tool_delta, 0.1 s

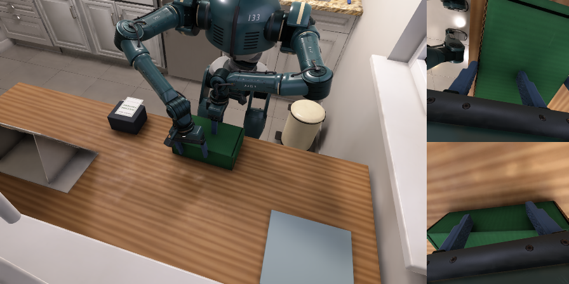R -55 756 613, 20 98 -6, -93 21 31, 90. L 36 728 730, -1 100 -4, -33 -4 -94, 66. Base. Camera 1621, 2 75 66, 100 -3 0

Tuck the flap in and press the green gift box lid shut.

R500500500 L500498501501500500499 B500500500
